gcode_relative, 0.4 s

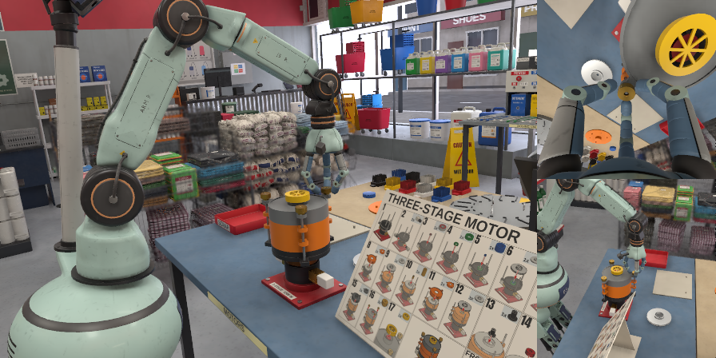R 463 -86 1044, 0 0 -100, -28 96 0, 32, tips 0 -24 147, 21 12 146, -21 12 147. Base. Camera -186 -898 1327, 50 83 -24, 85 -53 -8

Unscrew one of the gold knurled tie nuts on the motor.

G91 G1 X0.0 Y0.0 Z0.0 A0.0 B-0.1 C-51.1 S31.8
